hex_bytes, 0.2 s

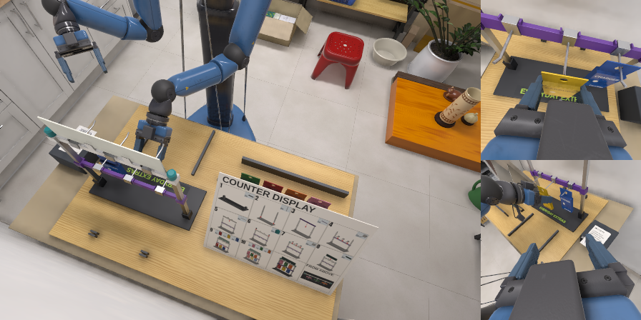R -461 651 661, 38 56 -74, -89 0 -46, 94. L -256 764 405, -25 61 -75, -95 0 33, 65. Base. Camera 1763, 5 88 48, 100 -5 0

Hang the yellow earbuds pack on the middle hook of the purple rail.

80080080080080080000082C80785C800800800556800800800
